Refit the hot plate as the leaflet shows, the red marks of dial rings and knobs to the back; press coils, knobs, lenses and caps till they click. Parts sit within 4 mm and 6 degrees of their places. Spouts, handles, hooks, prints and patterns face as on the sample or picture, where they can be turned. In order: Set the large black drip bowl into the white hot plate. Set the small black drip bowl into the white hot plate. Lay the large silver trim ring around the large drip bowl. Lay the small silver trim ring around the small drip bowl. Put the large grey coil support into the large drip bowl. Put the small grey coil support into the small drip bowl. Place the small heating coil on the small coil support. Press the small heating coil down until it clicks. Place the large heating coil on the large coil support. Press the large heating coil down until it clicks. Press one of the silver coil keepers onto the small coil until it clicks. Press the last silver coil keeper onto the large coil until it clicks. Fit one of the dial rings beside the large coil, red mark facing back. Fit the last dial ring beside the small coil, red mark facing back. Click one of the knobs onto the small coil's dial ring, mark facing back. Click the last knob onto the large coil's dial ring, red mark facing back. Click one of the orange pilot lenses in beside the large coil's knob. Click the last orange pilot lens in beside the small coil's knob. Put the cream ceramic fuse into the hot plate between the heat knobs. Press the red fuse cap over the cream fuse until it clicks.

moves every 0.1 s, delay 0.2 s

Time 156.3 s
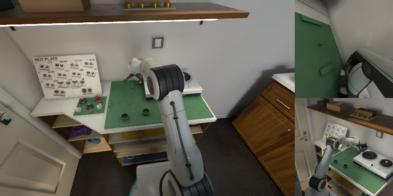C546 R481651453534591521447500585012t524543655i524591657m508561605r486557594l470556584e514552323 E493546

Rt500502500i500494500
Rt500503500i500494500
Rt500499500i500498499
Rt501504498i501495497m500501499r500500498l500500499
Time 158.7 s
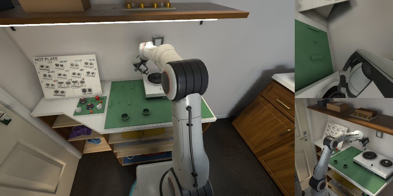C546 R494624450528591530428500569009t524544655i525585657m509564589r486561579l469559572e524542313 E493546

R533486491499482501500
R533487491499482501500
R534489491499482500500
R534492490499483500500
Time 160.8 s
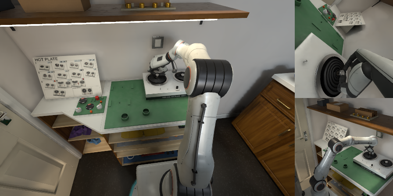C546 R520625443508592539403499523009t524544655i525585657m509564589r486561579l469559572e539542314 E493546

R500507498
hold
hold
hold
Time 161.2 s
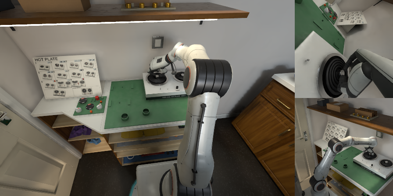C546 R520628443509591539403500523009t524544655i525585657m509564589r486561579l469559572e539542315 E493546

hold
R500501499t502519491i503483492l500500501
R500504499t503522489i504480490
R500506499t503523489i504479489
R500509499l501500500
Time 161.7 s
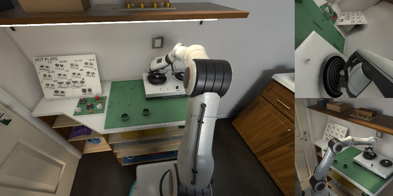C546 R520629443509591540403500523009t524544655i525585657m509564589r486561579l469559572e539542315 E493546

R500511499
R501514499
R500515499t503522491i504478488
hold
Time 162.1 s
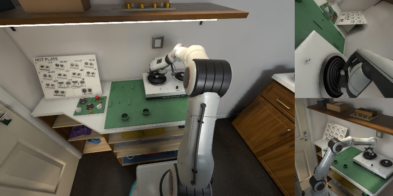C546 R520629443509591540403499523009t523545654i525586657m509564589r486561579l469560572e539542315 E493546

hold
R500503500t503521491i504479489
R501505499t503520491i504480490
R501503499
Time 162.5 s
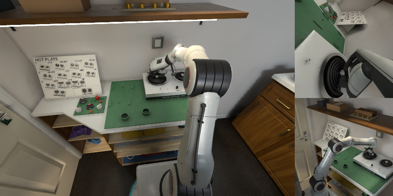C546 R520629443509591540403499523009t523544655i525585657m509564589r486561579l469560572e539542315 E493546

R501499499t503519491i504481490
Rt503519492
R500499499i503482490
Rt502518492
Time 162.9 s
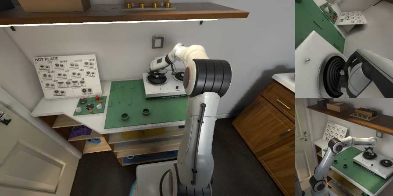C546 R520629443509591539403500523009t524544655i525585657m509564589r486561579l469560572e539542315 E493546

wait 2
R501498499
R501497499
R500496499
R500495499
hold
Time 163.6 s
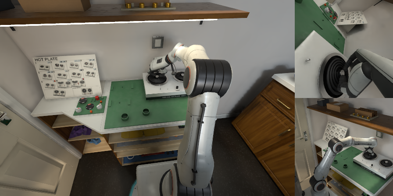C546 R520629443509592539403500523009t524544655i525585657m509564589r486561579l469560572e539542315 E493546

hold
R500500499t501515493i503485492
R500501499t501513494i503487493
Rt501512495i502488494
Rt501511495i502489494
Rt501510496i502490495
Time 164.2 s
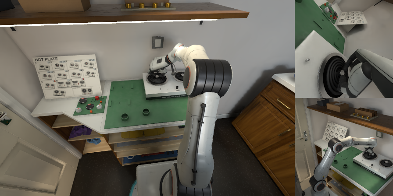C546 R520629443509591540403500523009t524544655i525585657m509564589r486561579l469560572e539542315 E493546

hold
Rt501509496
Ri502491496
hold
R501501498500497500500
R501501498500494500500
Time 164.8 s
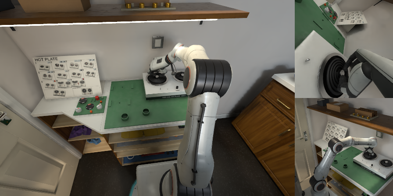C546 R520629443509591540403500523009t524544655i526585658m509564589r486561579l469560572e539542315 E493546

Rt501508497i501491496
hold
hold
hold
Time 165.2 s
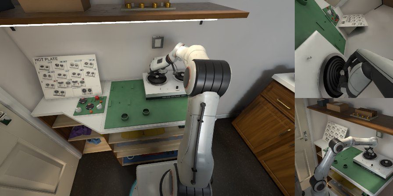C546 R520629443507591540402499518009t524544655i525585657m509564589r486561579l469560572e540543316 E493546

hold
Rt501504498i501496498
Rt500501500i500499500
Rt500499500i500501500
Rt500498500i500502500
Rt500497500i500503500
Rt500496500i499504500
R500499499t500493500i499511500m500499506r500498505l501498504
Rt500496499i499508499m500499508l500498504
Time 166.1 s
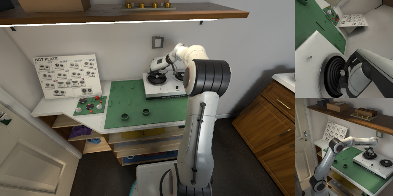C546 R520629443507591540402500518012t524542655i525588657m509564589r486561579l469560572e540543316 E493546

Rm500500508r500497509l501497508
Rm500500508r500499506l500499505
Ri500499500m500499507r500500505l500500504
Rt500501500m500499506r500500503l501500502
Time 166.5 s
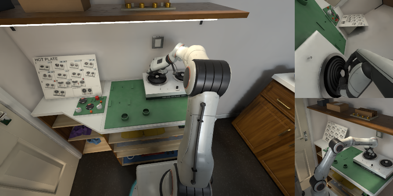C546 R520629443507591540402500518021t524537654i524596656m509563598r486558587l469556579e540543316 E493546

R500495499r500500503l501500502
R500488499r500500503l501500502
R496480498499500500500r500499502l500500502
R489474495r500499502
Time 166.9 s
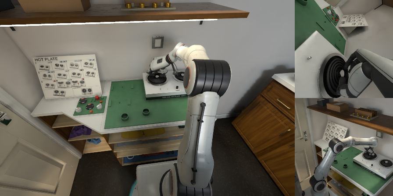C546 R520628443507591540402500518019t524538654i524595657m509562605r486558592l469556582e540543316 E493546

R476478491498500500500t499494500i499506500l501499501
R462491486497500500500t496491505i498509506l501499501
R453503484496500501500
R450506483496501501500t499496504
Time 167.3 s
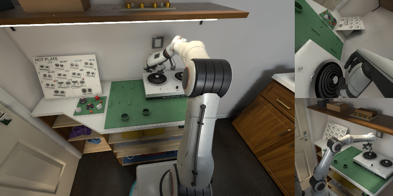C546 R515620441507592538402500518021t524537654i524597657m509562605r486557594l469556584e538541313 E493546

R452505483496501501500t500498503
R452506482496500501500
R451506482496500502500t500500501
R452506482496500502500t501500500
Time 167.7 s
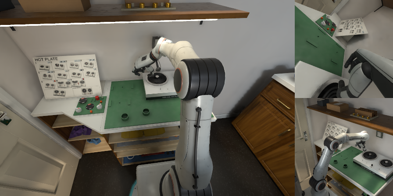C546 R491622433507595531402501519033t521528661i522604662m509562605r486557594l470555585e532540311 E493546

R453506483496500502500
R453506483496500501500
R452506483496501501500
R452506483497501502500
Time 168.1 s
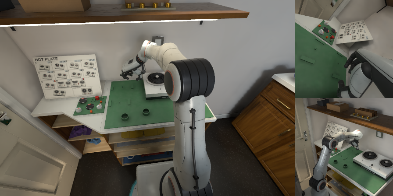C546 R470626425505597525402500520033t522528661i522604662m509562605r486557594l470555585e525540310 E493546

R452506483497500502500
R452505483496500502500
R452506482496500502500
R453507482496500502500
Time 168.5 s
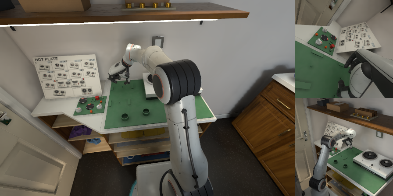C546 R448629418505598519402501521033t522528661i522604662m509562605r486557594l470555585e518541310 E493546

R452506483496500502500
R452505483496501502500
R453506483496501502500
R453506483497500502500
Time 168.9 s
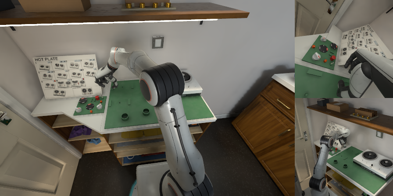C546 R427632411504599512402501521033t522528661i522604662m509562605r486557594l470555585e510545313 E493546

R452506483497500502500
R453506482496501502500
R453506483496501502500
R453506484497500502500
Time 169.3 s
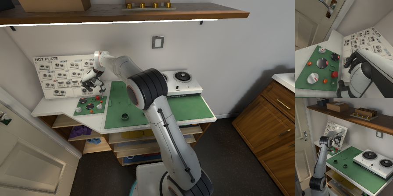C546 R406635403503600506403501522033t522528661i522604662m509562605r486557594l470555585e500551315 E493546

R459508485497500502500
R468513488498500502500
R480515492499500502500
R491515496
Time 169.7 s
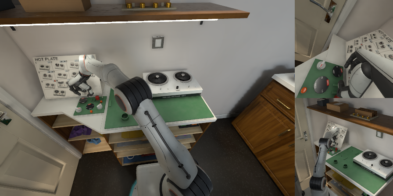C546 R386639396502600500403502523033t522528661i522604662m509562605r486557594l470555585e490560318 E493546

R499509500
hold
hold
hold
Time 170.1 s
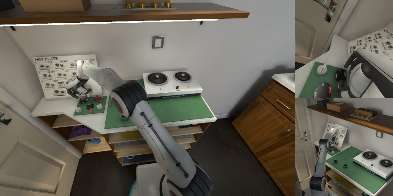C546 R382645395501600500403501523033t522528661i522604662m509562605r486557594l470555585e486564319 E493546

hold
R501499499
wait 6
R502502500499501500500
R503506500
R502508500
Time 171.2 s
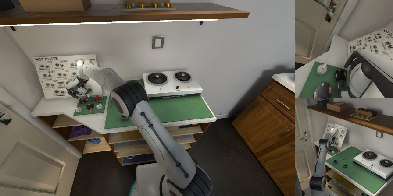C546 R382645395500600500403500523033t522528661i522604662m509562605r486557594l470555585e486564319 E493546

R501506500500500501500t501503495i501498495
R501505499t501505494i501495494
R502504499
R501502499t500502499i500501500
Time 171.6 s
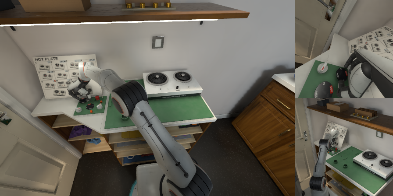C546 R382648395500600499403500524032t522529660i522604661m509562605r486557594l470555585e486565319 E493546

Ri500498499r500500499l500500499
Rt500502500i500496498m500500496r500500496l500501497
Ri501496498l501500496
Rt501504498i501496499m500500495r500500496l501501496
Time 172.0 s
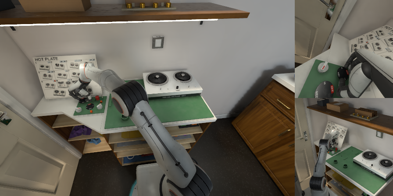C546 R382650395500600499403500524027t523533656i523601657m509562605r486557594l470555585e486565319 E493546

Rt501505498m500500496r500501496l500501497
Rt501506498i501495499m500500496r500501496l500501497
Rm500500496r500501497l500501497
Rt500507498i500493498m500500496r499501497l500501497
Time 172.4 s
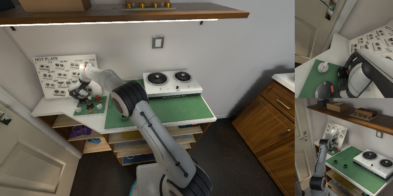C546 R382650395500600499403500524027t523532656i524600657m509562599r486557589l470557580e486565319 E493546

Rm500501496r499501497
R502497499t501508497i501492497m500501497r500501497l500501498
R502491499
R504483500t500509497i501491497m500501498r500501497l500501498
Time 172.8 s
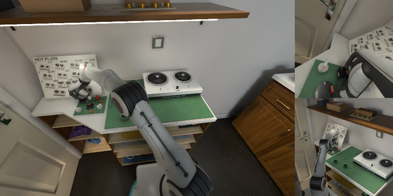C546 R382650395500600499403500524027t523532656i523600657m509562595r486558585l469558576e486565319 E493546

R513476501
R525474502500501500500m500501497r499501498l500501498
R540479503500503500500m500500498r499502498
R550487503500504500500
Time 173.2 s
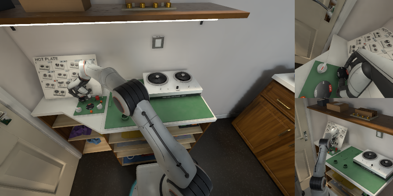C546 R385644396500600499403500524028t523532655i523600657m509564591r486559581l469559574e488562318 E493546

R555491504499504500500
R555492504499504499500
R555492504499504499500
R555492504499503499500
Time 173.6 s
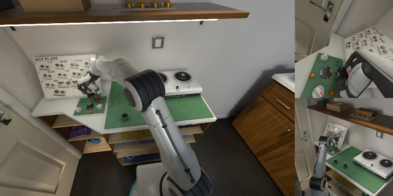C546 R404638397499600499404499529028t523532655i523600657m509564589r485561580l468560572e500550313 E493546

R556492505499503499500
R555492505500504499500
R555492504500504499500
R556492504499504498500
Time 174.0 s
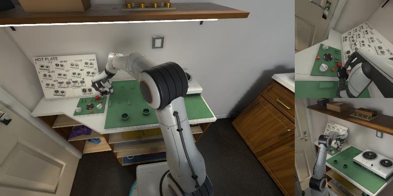C546 R427635399498600499406499534028t523532655i523600657m509564589r485561580l468560572e511542308 E493546

R555492505499504498500
R555492505499504499500
R555492504499504499500
R556492504499503499500
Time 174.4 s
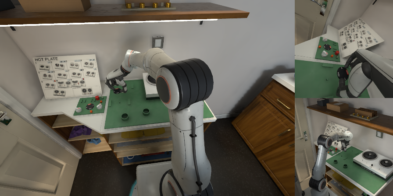C546 R451631401499600499408499540028t523532655i523600657m509564589r485561580l468560572e521536302 E493546

R555492504500503499500
R556492505500504499500
R555492505499504499500
R555492505499504499500
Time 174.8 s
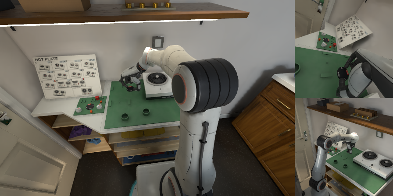C546 R474628403498600500411498545028t523532655i523600657m509564589r485561580l468560572e529533297 E493546

R554493504499504498500
R555493504499504498500
R555492505499504499500
R554493505500503499500
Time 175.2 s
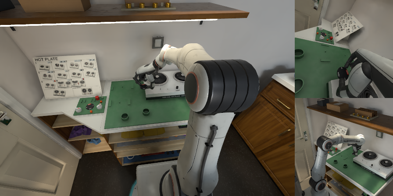C546 R495625405498600499413498550028t523532655i523600657m509564589r485561580l468560572e534532294 E493546

R545501504500503499500
R534509503
R520513502499501499500
R507513500
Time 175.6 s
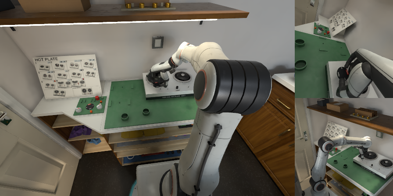C546 R519623407498600500417499555028t523532655i523600657m509564589r485561580l468560572e539532295 E493546

R501508499
R500502499
hold
hold
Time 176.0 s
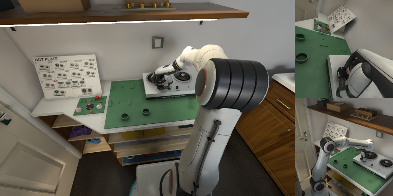C546 R524628408498600499417499556028t523532655i523600657m509564589r485561580l468560572e540533297 E493546

hold
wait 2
R501501499500501502500
R501504499500501503500
R501506499500501502500
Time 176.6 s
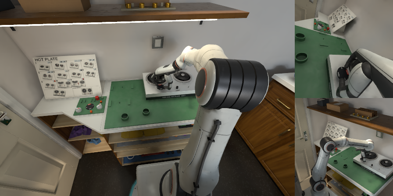C546 R524629408499600499417500556028t523532655i523600657m509564589r485561580l468560572e540533297 E493546

R500507499
R500507499
R500506499
R500506499
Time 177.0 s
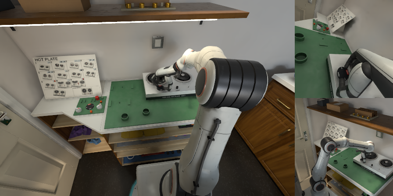C546 R525632408496600499418498557028t523532655i523600657m509564589r485561580l468560572e541534298 E493546

R500505499
R500503499
hold
hold
